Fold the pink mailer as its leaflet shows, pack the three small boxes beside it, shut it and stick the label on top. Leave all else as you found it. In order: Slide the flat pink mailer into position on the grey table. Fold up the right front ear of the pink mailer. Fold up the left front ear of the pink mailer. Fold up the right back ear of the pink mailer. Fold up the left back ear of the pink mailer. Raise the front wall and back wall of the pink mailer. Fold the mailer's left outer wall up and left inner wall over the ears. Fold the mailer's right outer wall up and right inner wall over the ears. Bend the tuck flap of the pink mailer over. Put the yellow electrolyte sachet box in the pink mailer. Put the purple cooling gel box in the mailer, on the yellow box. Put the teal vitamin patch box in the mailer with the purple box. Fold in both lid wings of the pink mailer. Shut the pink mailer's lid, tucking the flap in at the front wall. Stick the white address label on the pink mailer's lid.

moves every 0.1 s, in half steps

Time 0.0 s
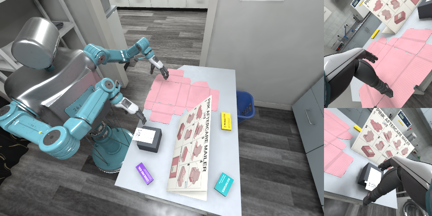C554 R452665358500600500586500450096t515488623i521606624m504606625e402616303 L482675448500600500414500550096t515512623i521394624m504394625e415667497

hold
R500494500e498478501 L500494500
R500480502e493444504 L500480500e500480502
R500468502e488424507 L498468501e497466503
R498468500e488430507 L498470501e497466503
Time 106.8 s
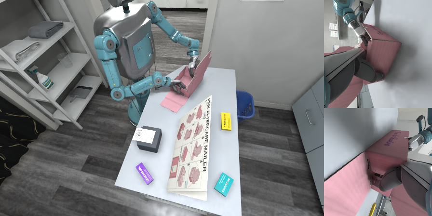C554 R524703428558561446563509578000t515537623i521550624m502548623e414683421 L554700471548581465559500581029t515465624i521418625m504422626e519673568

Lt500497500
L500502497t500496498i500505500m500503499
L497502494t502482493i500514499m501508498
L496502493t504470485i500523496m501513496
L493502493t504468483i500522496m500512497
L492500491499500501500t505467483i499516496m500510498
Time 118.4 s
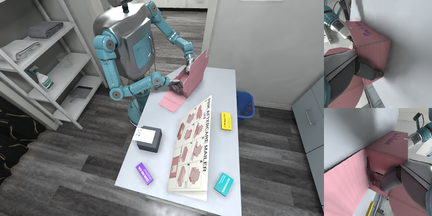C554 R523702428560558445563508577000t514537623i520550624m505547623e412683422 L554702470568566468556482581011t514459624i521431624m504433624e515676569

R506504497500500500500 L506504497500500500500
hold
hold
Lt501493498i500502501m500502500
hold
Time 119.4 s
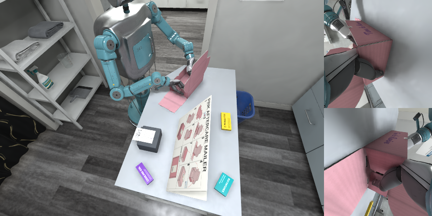C554 R524701428561557445563508577000t515537623i520550624m505547624e412683421 L554702470569565468555482582010t516458624i521432624m504434625e514676569

hold
hold
L494512500494506503500
R499510501 L494510497493510510500t499483494i500506499m500503499
L497506497493510513500t503471486i500514496m500507497
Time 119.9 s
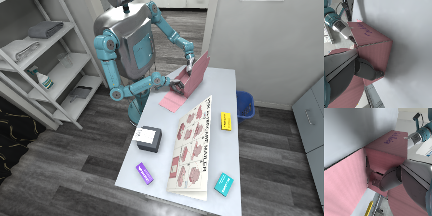C554 R524701428561557445563508577000t515537623i520550624m505547624e412683421 L554702469565568466558485580011t515460624i521433624m504435625e515676570

R499512504 L500504497493510513500t506463480i500517494m500509496
L499504496493508507500t506464479
L494504494494506503500t505463479i499512496m500507498
hold
L494502494
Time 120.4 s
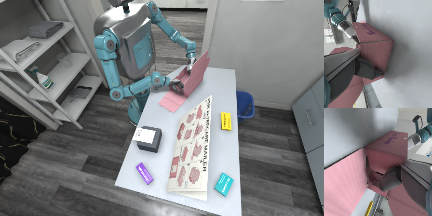C554 R523701428561557444563508577000t515537623i520550624m505547624e412683422 L554702470560571463560490579003t515457624i520439623m504439623e517674570

Rt503530485
L494502494m501507497
hold
Lt505463479
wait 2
L494506497496506499500t505466481i500511496m500506497
L494510497494506497500t504467483i500510497m500506498
L496514499494506497500t504468484i500509497m500505498
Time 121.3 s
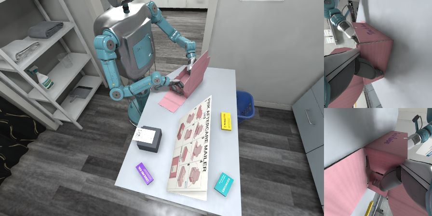C554 R523701428560557444563508577000t515537623i520550624m505547624e412683422 L554701470561570463560489579003t515457624i520438623m504439623e517674570

L497518500496506496500t504469484i500508497
L499522501
L499526501494506494500i500508497
L500530503495506491500t503471485i500509497
L499532504
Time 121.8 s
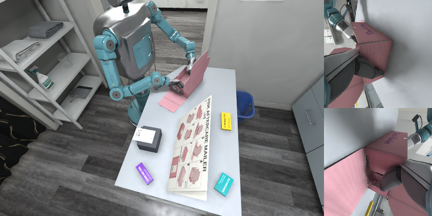C554 R523701428560557444563508577000t514537623i520550624m505547624e412683422 L554702470563569464559488580003t515457624i521438623m504438624e517674571

L499534504t503471486m500505498
L500532503494508494500
hold
hold
L501534504493508493500t504474488i499508498m500504499
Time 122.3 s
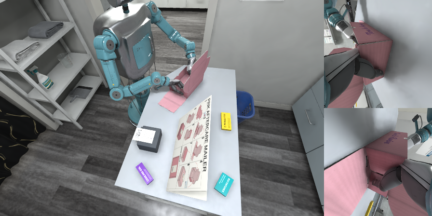C554 R523701428560557445563508577000t514537623i520550624m505547624e412683422 L554702470563569464559487579004t515457624i521438624m504438624e517674570

L500534506493508490500t503475489i499506498
L500536506492508489500t503477489m500503499
L500538506492510489500t503478490i500506498
L500540506492510489500i500505498
L500542506490510487500t503479491
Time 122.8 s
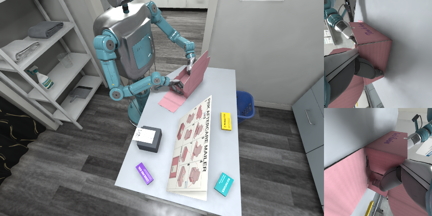C554 R523701428560557445563508577000t514537623i520550624m505547624e412683422 L554702470564568464559486579004t515457624i521437624m504438624e516675571

Lm500503499
Li500505499
hold
Lt502480491
hold
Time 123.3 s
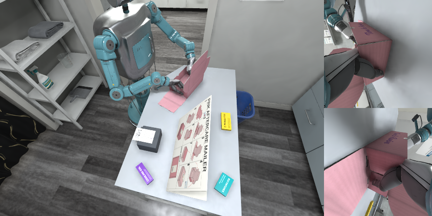C554 R523701428560557445563508577000t514537623i520550624m505547624e412683422 L554702470564567464559486580004t515457624i521437624m504438624e516675571

hold
Li500504499
hold
hold
hold
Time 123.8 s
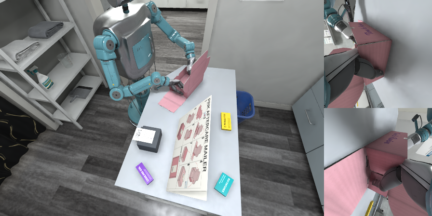C554 R523701428560557445563508577000t514537623i520550624m505547624e412683422 L554702470564567464559486580004t515457624i521437624m504438624e516675571

R500510497t502520492i499487494m500493496 L497536506489510494500t501487495i500503499m500502499
R496508493t500505499i500497499m500498499 L494530506486510500500t500497499i500501500m500501500
R493506490t500499500i501501500m500501500 L491524505483510503500t500501500i500499500m500499500
R493504487501500501500t501498500i502501500m501501500 L489520505482508504500t501500500i500498500m500498500
R495498489504500504500t501498500i501502500m501502500 L489516505484508504500t501500499i500497500m500497500
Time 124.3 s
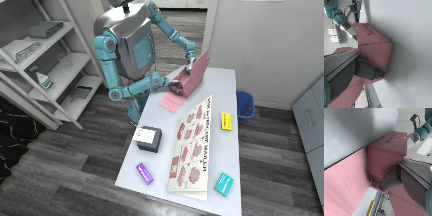C554 R522701427560559445563508577001t514535623i520552624m504549624e411683420 L553702469560570460560495580010t513462625i521436624m504437624e516675572

R495490489508500509500t500498500i500503500m500502500 L489512505486508503500t502499499i500496500m500496500
R497474489517500517500t500494500i500509500m500511500 Lt502505499i500492501m500493501
R497460491528500526500t500491501i500510501m500516501 Lt503517498i500487501m500489501
R497450497533502532500t500494501i501509501m500513501 Lt502520498m500491501
R496446501533500532500t501499501 Lt500513500i500494501m500496501
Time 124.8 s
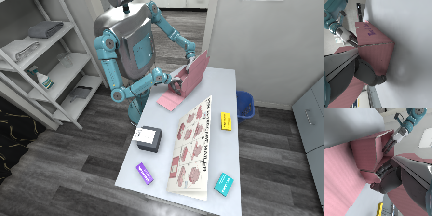C554 R519693425544580460562504578022t514527624i521562625m504565625e419677412 L552702470557569455562500579039t516478624i521423625m504425625e516674574

R486442503529496527500i501503500m500501500 Lt499503500i500500501m500501500
R470440501524490519500e522476476 Li500503500m500503500
R442450497517482506500t500501500i500501500 L497512503496502499500i500504500
R417464491511476495500 L499514504i500504500
R401480487507472490500 L499512504494502500500i500503500
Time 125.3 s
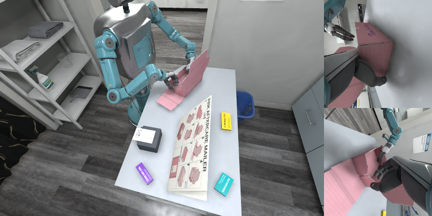C554 R505680425542589481550495587021t515529624i521565625m504565625e417671404 L552702470556569454562502578036t515479624i521426625m504428625e516674574

R397494485506474489500 L499512504493502501500
R397510480506474489500e371482496 L500512506490502501500
R399520475506476489500e374478510 L500512506487502504500i500501500
R404532470506476489500e384478520 L500514506486502505500
R412544463504478490500e403482529 L501514507486500505500
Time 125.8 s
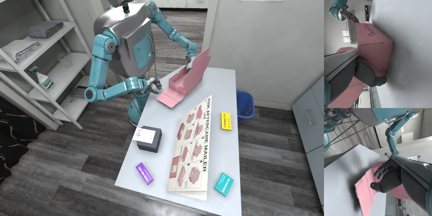C554 R478684419554584497527486595021t515529624i521565625m504565625e385666404 L552702470551569449562512578035t515478624i521428625m504428625e515674576

R426562455504480490500 L500514506487500504500
R444568454503482492500 L499514504489500503500
R468548470501490496500
R489520488
hold
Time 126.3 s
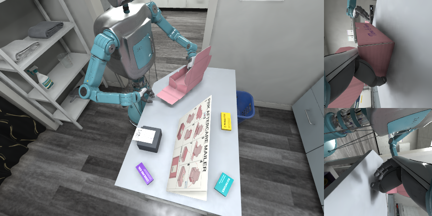C554 R468694412558581505516483597021t515529624i521565625m504565625e374665410 L553702470549568446561518577035t515478624i521428625m504428625e515674578

hold
hold
hold
R501502499
hold
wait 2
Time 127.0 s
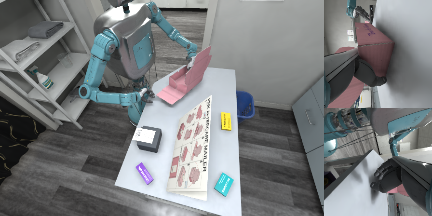C554 R468694412558582504517483597021t515529624i521565625m504565625e374665409 L553702470549568446561518577035t515478624i521428625m504428625e515674578

R511498512483504505500t500494500i500507500m500506500
R524496519467510506500t500488500i500512500m500512500
R538494508476508501500t500485500i500515500m500515500
R548498492494504497500t500489500 L496514501499502496500
R550502483507502493500 L496514499506502500500
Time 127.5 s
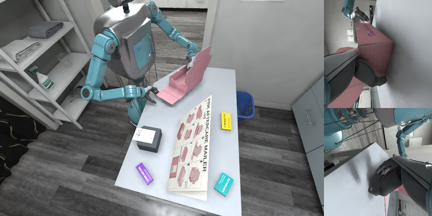C554 R477694412556582489522497597050t515515624i521579625m504580625e379665406 L552702470548569446561517577035t515478624i521428625m504428625e515674578

R543502481513502488500 L494514497514502506500
R531502481519504482500 L492512494522504512500
R524502482523508481500 L492512494531504518500
R524502485522510482500 L489514494538502522500
R526500489519508482500m499501501 L490516496541502522500
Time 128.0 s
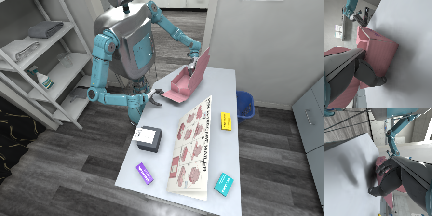C554 R484694408567574499525478594051t515513624i521580625m505580625e384671410 L551703469538584462561508579035t515478624i519429625m504428625e522670570

R526500489516508482500 L489520497543502522500i502498501
R527494491516510485500 L489522497542502521500
R537470501509516492500 L490524501528500515500i502497501
R546444514499520499500m499501500 L496522504514500506500i503496501
R552434528493518504500 Li503495501
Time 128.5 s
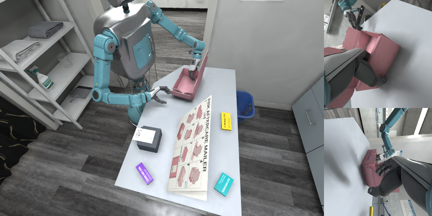C554 R494687408574567497533467588052t515513624i521580625m504580626e389675413 L549703469525595484561497580034t515478624i519431625m504428625e528666558

R552438536493516507500 Li503494501
R553452543493512507500m499502500e547502485 Li504494502
R553466552493510507500
R551484556494508506500 Li504494502
R547500552496508504500 Li504493502
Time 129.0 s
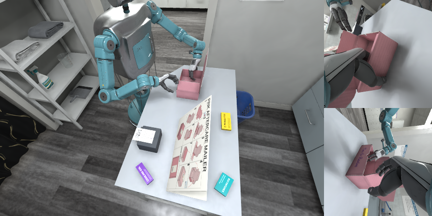C554 R508676421569571484545476586052t515513624i521580625m504579625e401676409 L550703469525595484560497580034t515478624i521430625m504428625e528665558

R542516546497506506500
R537528542500502506500m500503500
R535536536501502507500 Li503492502
R531542529501506510500i499503501
R525546523497512517500i499504501 Li503491502
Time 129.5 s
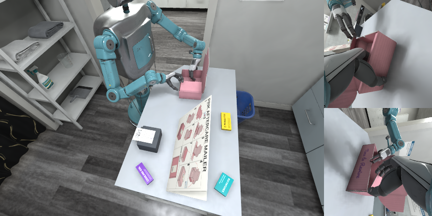C554 R516684430563575480551480584049t515513624i522577625m503578624e411680415 L550703469526595484560497580034t515479624i521431625m504428625e528665558

R521544519492516524500m501505502e543516531
R517538514487520527500i498506500e549512531 Li503489501
R514536512484522527500i498508500 Lt499498500
R513542502491514522500i497511500m502507503 Li503488501
R510556493502506520500i497514501m502508504 Lt499497501i503489502
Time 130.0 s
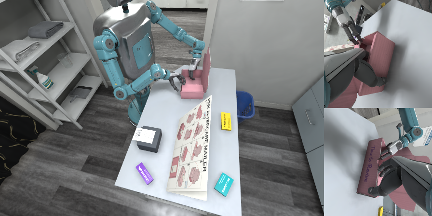C554 R518690433545582465565497576045t515513624i522571624m501576622e421682421 L549703469526595484560497580038t515480624i521428625m504428625e528665558

R507556490i497516501m503510504
Ri497519502m504511506 Lt500496500i500499501m500501500
Ri497521501 Lt500492498i500504499m500502499
Ri497523501m505512506 Lt500493498
R504544490i497525501m506512507 Lt501491498i500504499
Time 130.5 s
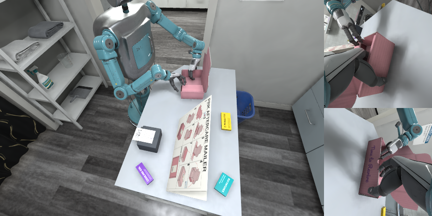C554 R518691433544584467566495575046t515513624i521572624m501577621e421682421 L549703469525595484561497579037t515481625i520428625m504430624e528666558

R504524493496498507500i496527500m507513507 L501524501t502480495i500511498m500505499
R504502496497498506500i496528500m508513508 Lt503467490i500519495m501509498
R506482500499498501500i496528499m508513508 L501524501506502500500t504462487i500523494m501510497
R506464506500498500500i495526498m508510506 L499520499t503463486i500520494m500508497
R505450509i496518498m508506502 L493504496t503467487i500511497m500507498
